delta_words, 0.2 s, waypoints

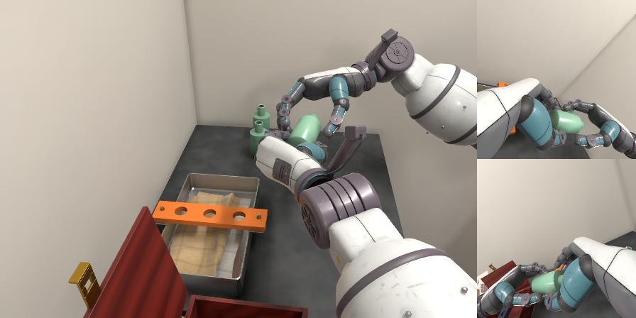R 123 397 689, -37 42 -83, -91 0 40, 63, tips 22 16 153, 30 100 155, 6 99 154. L 99 404 632, 38 33 86, 92 0 -40, 38, tips 21 -26 153, 30 -87 155, 6 -82 154. Base. Camera 622, -2 57 82, 100 3 0

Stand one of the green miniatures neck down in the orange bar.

R right 8 up 11 away 40 tipaway 0 open 3t500499500i500500500m500502500 L left 25 near 18 tipnear 4 cw 3 tipleft 6 close 15t502481496i499513497m500507498 B500499500
